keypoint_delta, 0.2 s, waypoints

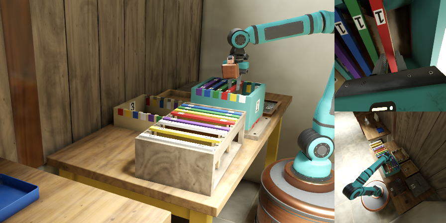R 322 422 1627, 0 100 0, 89 0 -46, 27. Camera 609, 1 32 95, 100 -3 0

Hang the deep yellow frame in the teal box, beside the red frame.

R500491500500500499500500499
